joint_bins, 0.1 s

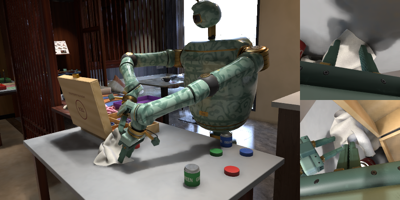R joints 103 25 -115 91 -139 47 -85, 635 -62 93, 59 28 -76, -15 -88 -44, 2. L joints 84 -2 -89 18 -92 69 -77, 684 40 16, 17 -44 -88, 94 35 0, 42. Torso joints 283. Base. Camera 1170 835 437, -61 -77 -21, -78 63 -5

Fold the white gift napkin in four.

128 128 128 128 128 128 128 0 128 128 128 128 128 128 128 84 128 128 128 128
